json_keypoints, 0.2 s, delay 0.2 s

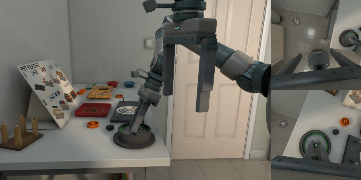R 573 -316 50, 39 -6 -92, -15 -99 0, 20. L 562 -12 248, 0 0 -100, 0 -100 0, 128. Camera 816 370 366, -33 -92 -22, -94 34 1
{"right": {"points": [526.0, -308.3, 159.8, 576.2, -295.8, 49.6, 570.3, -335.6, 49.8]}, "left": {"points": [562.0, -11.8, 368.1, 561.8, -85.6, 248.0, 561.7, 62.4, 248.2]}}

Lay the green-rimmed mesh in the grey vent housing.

{"right": {"points": [525.9, -309.8, 157.6, 577.4, -285.4, 47.5, 568.4, -347.1, 47.3]}, "left": {"points": [561.7, -11.6, 368.2, 561.6, -85.6, 248.1, 561.5, 62.4, 248.2]}}
